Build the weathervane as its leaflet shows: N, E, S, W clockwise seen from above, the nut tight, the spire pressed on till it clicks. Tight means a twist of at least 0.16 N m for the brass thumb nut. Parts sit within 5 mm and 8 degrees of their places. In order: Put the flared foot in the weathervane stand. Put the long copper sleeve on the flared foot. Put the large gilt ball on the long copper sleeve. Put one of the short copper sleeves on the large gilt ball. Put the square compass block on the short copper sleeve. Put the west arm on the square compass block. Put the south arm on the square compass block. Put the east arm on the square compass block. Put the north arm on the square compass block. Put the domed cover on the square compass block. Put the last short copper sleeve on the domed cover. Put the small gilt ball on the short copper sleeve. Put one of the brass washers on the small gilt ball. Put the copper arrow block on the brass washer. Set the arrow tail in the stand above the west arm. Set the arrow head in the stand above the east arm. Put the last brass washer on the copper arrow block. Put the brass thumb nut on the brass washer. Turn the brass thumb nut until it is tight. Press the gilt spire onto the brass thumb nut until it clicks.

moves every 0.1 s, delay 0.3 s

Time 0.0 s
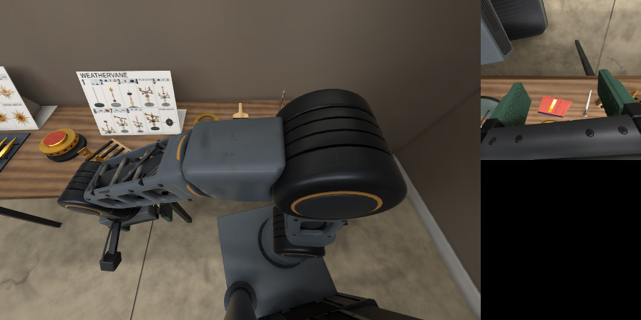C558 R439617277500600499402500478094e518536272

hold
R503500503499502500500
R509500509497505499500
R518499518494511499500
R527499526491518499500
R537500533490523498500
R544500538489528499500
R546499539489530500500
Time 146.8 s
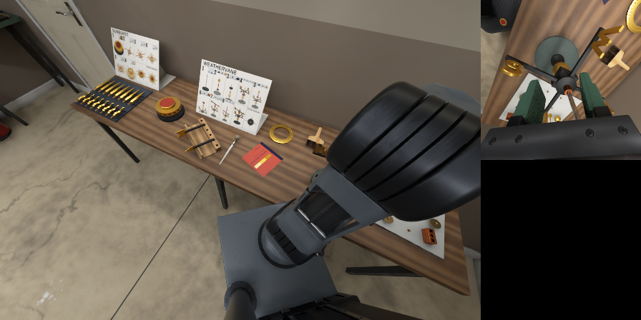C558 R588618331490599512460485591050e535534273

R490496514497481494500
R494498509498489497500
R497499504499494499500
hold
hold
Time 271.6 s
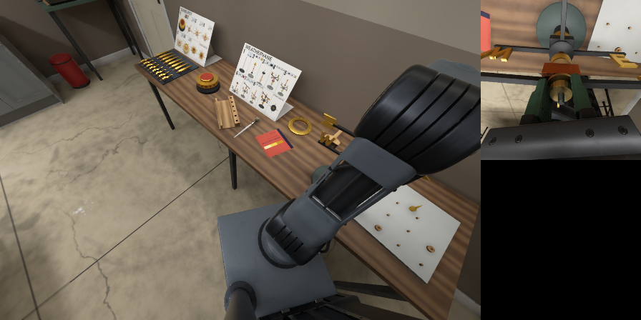C558 R610616342499600501580501441029e550538286

hold
R500500500500488500500
R500500500500467500500
R500500500500453500500
R500500500500449500500
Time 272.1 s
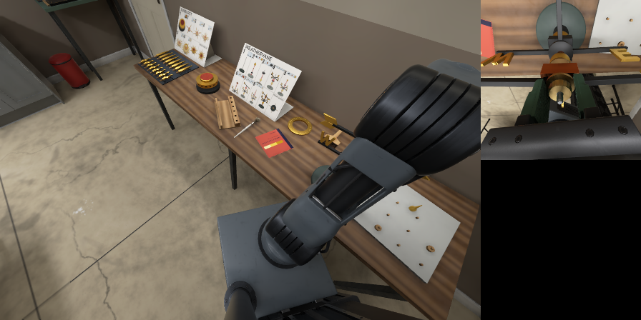C558 R610616342499600501581501442036e550538286

R500500500500448500500
R500500500500448500500
R500500500500448500500
R500500500500448500500
R500499500500448500500
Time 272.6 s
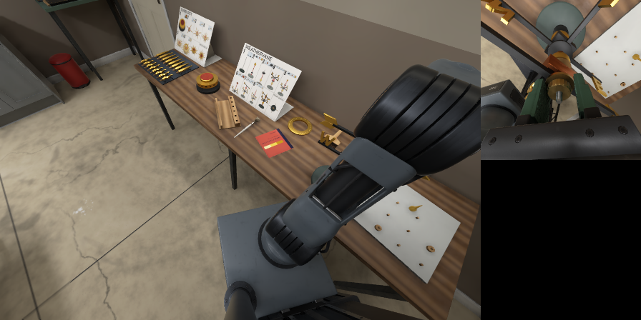C558 R610616342499600501596501528036e550538287

R500499500500448500500
R500500500500448499500
R500500500500448500500
R500500500500449500500
R500500500500449500500
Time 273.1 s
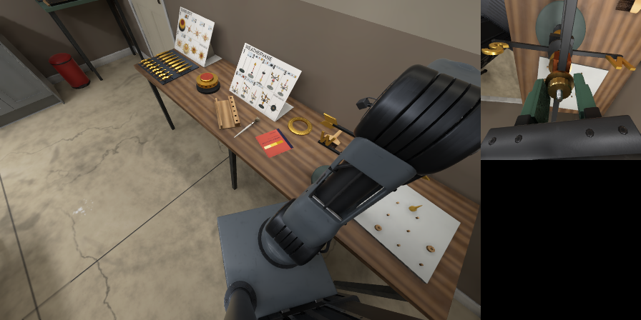C558 R610616341499600501528500596036e550538287

R500500500500448500500
R500500500500448500500
R500500500500448500500
R500500500500449500500
R500500500500460500500
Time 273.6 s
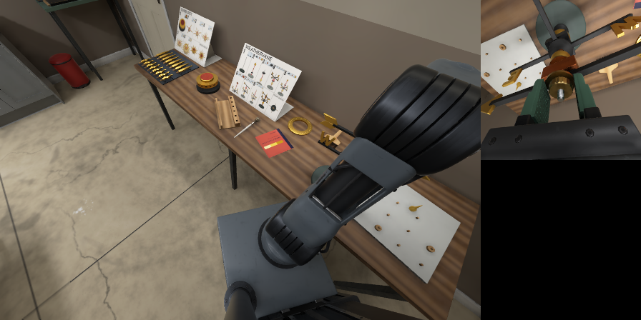C558 R610616341499600501435499576036e550538287

R500500500500481500500
hold
hold
R499500499
R498500498500500500464
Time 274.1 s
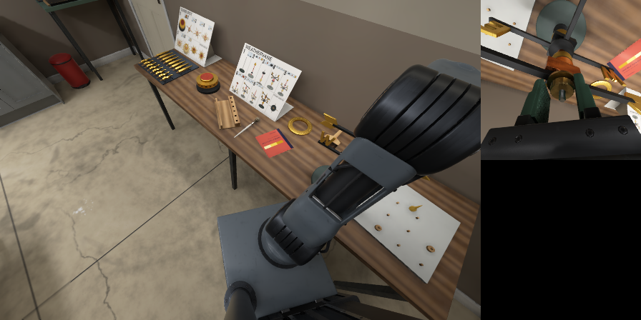C558 R610616341499600501402499519036e550538287

hold
hold
hold
hold
hold
